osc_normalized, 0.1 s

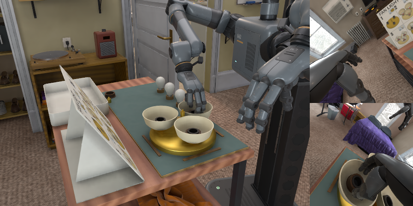R 378 150 95, 0 6 -100, -17 98 6, 52, tips 17 12 123, 27 81 125, 6 81 125, -13 40 67. L 351 572 277, 0 0 -100, -94 -35 0, 96, tips 17 13 122, 29 -106 123, 6 -107 125, -18 -107 121. Camera 630 1012 518, -11 -90 -41, -99 13 -3

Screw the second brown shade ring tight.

[0.001, -0.002, 0.000, -0.005, 0.000, 0.210, -0.09, 0.000, 0.000, 0.000, 0.000, 0.000, 0.000, 0.000, 0.000, 0.000, 0.000, 0.000, 0.000, 0.001, 0.000, 0.000, 0.000, 0.000, 0.000, -1.00, 0.000, 0.000, 0.000, 0.000, 0.000, 0.000, 0.000, 0.000, 0.000, 0.000, 0.000, 0.000]
